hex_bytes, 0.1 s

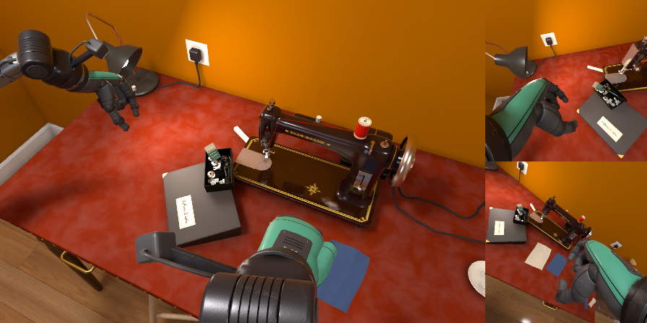R 38 427 162, -1 100 1, 42 -1 91, 27, tips 16 18 107, 16 76 108, 6 44 74, -10 40 66, -21 39 60. L -256 518 546, 33 91 -25, -15 -21 -97, 26, tips 15 -17 125, 16 -73 125, 6 -43 74, -10 -40 66, -21 -39 60. Camera 779, -1 78 63, 100 1 0

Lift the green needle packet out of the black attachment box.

8188858657B488E846BF98008008007FD7D87F48008008008008008007FE8007F481A79586D7B88AF777DBE8017D97FF801814800800800800800800800800800800
